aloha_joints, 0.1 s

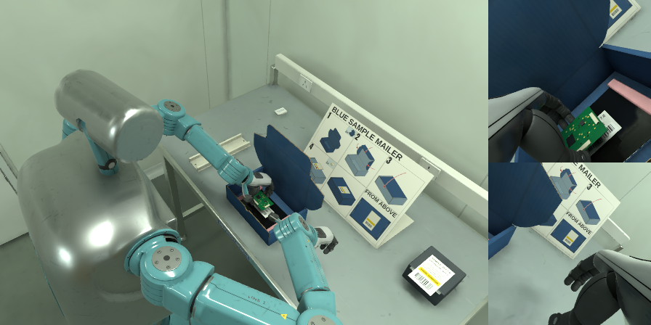R joints 87 63 -97 125 40 -72 83, 473 -268 130, 0 0 -100, 99 -17 0, 49, tips 15 15 124, 21 78 126, 4 79 125. L joints 75 19 -96 97 30 -78 89, 505 29 47, 0 0 -100, -100 0 0, 46, tips 15 -15 124, 21 -77 125, 4 -76 125. Torso joints 314. Base. Camera -18 -615 1093, 40 56 -72, 82 -58 0
[1.306, 0.323, -1.672, 1.695, 0.523, -1.354, 1.556, 0.48, 0.015, -0.015, 0.124, 0.021, -0.077, 0.125, 0.004, -0.076, 0.125, 1.513, 1.103, -1.691, 2.186, 0.693, -1.251, 1.440, 0.51, 0.015, 0.015, 0.124, 0.021, 0.078, 0.126, 0.004, 0.079, 0.125, 0.314, 0.000, 0.000, 0.000]

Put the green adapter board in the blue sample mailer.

[1.276, 0.316, -1.683, 1.664, 0.489, -1.325, 1.563, 0.33, 0.015, -0.023, 0.123, 0.021, -0.072, 0.125, 0.004, -0.073, 0.125, 1.513, 1.103, -1.691, 2.186, 0.693, -1.250, 1.440, 0.51, 0.015, 0.015, 0.125, 0.021, 0.079, 0.126, 0.004, 0.079, 0.125, 0.314, 0.000, 0.000, 0.000]
